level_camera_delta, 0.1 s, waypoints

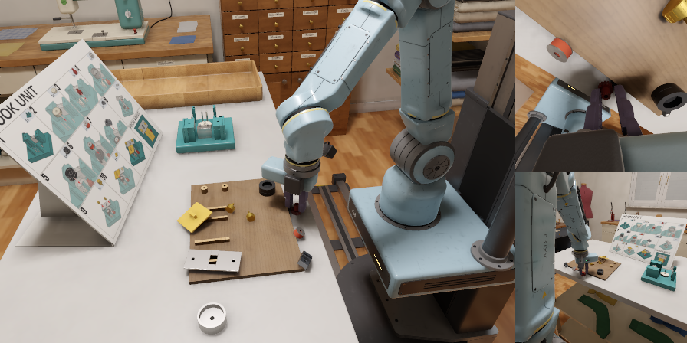R 72 519 598, 0 100 0, -87 0 49, 18. Camera 542, -2 59 81, 100 3 0

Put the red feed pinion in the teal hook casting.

R500499500501498500491
